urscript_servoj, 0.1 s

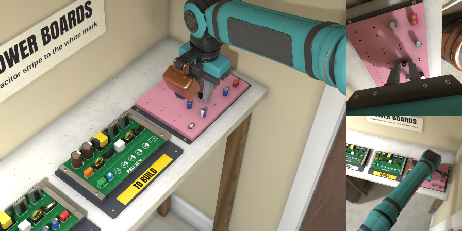R joints 10 12 99 0 68 -108, 751 -127 14, 0 0 -100, -99 -13 0, 22. Camera 173 539 873, 48 -48 -73, -68 -73 3
servoj([0.1820, 0.2144, 1.7304, -0.0003, 1.1904, -1.8880])
rq_move(204)

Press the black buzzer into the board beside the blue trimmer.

servoj([0.1816, 0.2140, 1.7298, 0.0000, 1.1926, -1.8877])
rq_move(255)
